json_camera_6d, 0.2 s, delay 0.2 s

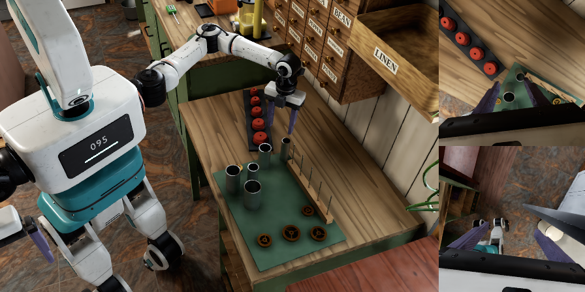R -411 256 779, 2 69 73, -84 40 -36, 128. L 219 -71 1392, 2 69 72, 85 37 -37, 67. Base. Camera 1128, -2 -69 -72
{"right": {"position": [-0.411, 0.256, 0.779], "rotation": [0.539, 0.605, -0.586, -0.842, 0.402, -0.360], "gripper": 0.128}, "left": {"position": [0.219, -0.071, 1.392], "rotation": [0.520, -0.624, 0.584, 0.854, 0.366, -0.369], "gripper": 0.067}, "base": [0.000, 0.000, 0.000]}

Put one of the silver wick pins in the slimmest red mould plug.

{"right": {"position": [-0.411, 0.256, 0.779], "rotation": [0.539, 0.605, -0.585, -0.842, 0.402, -0.360], "gripper": 0.128}, "left": {"position": [0.257, -0.035, 1.358], "rotation": [0.722, -0.511, 0.466, 0.692, 0.514, -0.508], "gripper": 0.067}, "base": [0.000, 0.000, 0.000]}
